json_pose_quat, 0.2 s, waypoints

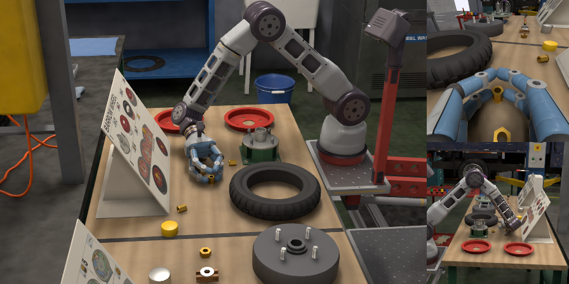R 793 329 31, -25 92 -31, 97 26 1, 0, tips 18 -8 146, 18 5 146, -18 15 146, -18 -17 147. Base. Camera 869 1739 866, -5 -89 -46, -100 6 -1
{"arm": {"position": [0.793, 0.329, 0.031], "rotation": [0.466, -0.489, -0.643, -0.361], "gripper": 0.000, "thumb": [0.018, -0.008, 0.146], "index": [0.018, 0.005, 0.146], "middle": [-0.018, 0.015, 0.146], "ring": [-0.018, -0.017, 0.147]}, "base": [0.000, 0.000, 0.000]}

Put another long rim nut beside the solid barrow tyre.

{"arm": {"gripper": 0.021, "thumb": [0.018, -0.022, 0.147], "index": [0.018, 0.022, 0.147], "middle": [-0.018, 0.021, 0.147], "ring": [-0.018, -0.021, 0.147]}}
